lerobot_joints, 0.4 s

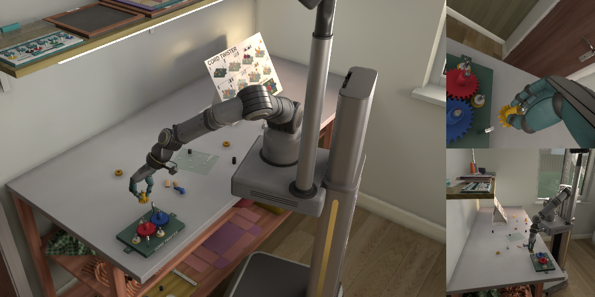R joints -88 51 -58 111 103 31 -74, 429 320 98, 0 0 -100, 79 62 0, 11, tips 13 28 104, 20 50 105, 5 51 105. Torso joints 568. Base. Camera -271 1338 1110, 31 -76 -57, -92 -38 0
{"j1.pos": -88.1, "j2.pos": 51.3, "j3.pos": -58.4, "j4.pos": 110.7, "j5.pos": 102.8, "j6.pos": 30.8, "j7.pos": -73.8, "grip.pos": 13, "thumb_x.pos": 13.4, "thumb_y.pos": 27.7, "thumb_z.pos": 104.2, "index_x.pos": 20.2, "index_y.pos": 50.3, "index_z.pos": 105.2, "middle_x.pos": 4.9, "middle_y.pos": 51.4, "middle_z.pos": 104.7, "t1.pos": 567.9, "forward.pos": 0.0, "left.pos": 0.0, "turn_left.pos": 0.0}

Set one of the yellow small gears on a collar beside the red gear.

{"j1.pos": -90.0, "j2.pos": 54.2, "j3.pos": -55.1, "j4.pos": 105.6, "j5.pos": 102.0, "j6.pos": 28.9, "j7.pos": -70.1, "grip.pos": 0, "thumb_x.pos": 14.7, "thumb_y.pos": 37.9, "thumb_z.pos": 101.1, "index_x.pos": 19.0, "index_y.pos": 44.7, "index_z.pos": 103.5, "middle_x.pos": 4.8, "middle_y.pos": 46.1, "middle_z.pos": 102.3, "t1.pos": 568.0, "forward.pos": 0.1, "left.pos": 0.0, "turn_left.pos": 0.0}
